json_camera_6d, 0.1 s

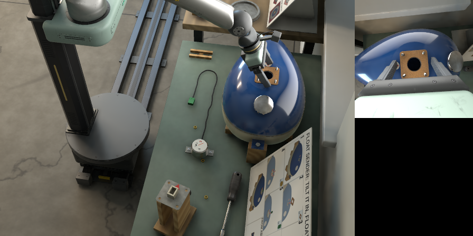R 294 -149 1577, 50 59 63, -19 79 -59, 90. Camera 1399, -4 -60 -80
{"arm": {"position": [0.294, -0.149, 1.577], "rotation": [0.846, -0.174, -0.503, -0.187, 0.788, -0.587], "gripper": 0.090}}

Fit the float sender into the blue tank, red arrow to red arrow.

{"arm": {"position": [0.286, -0.153, 1.567], "rotation": [0.849, -0.170, -0.501, -0.187, 0.790, -0.584], "gripper": 0.090}}
